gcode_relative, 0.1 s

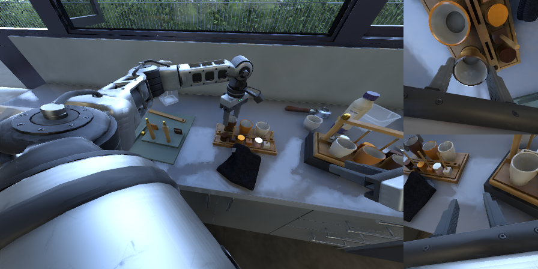R 502 -53 123, 40 71 -58, 87 -49 0, 41. L 491 311 76, 1 0 -100, -100 3 -1, 52. Base. Head 48 45. Camera 95 60 438, 48 52 -71, 74 -67 0

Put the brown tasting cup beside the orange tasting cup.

T2 G91 G1 X0.0 Y0.0 Z-1.3 A0.0 B0.0 C0.0 S41.1
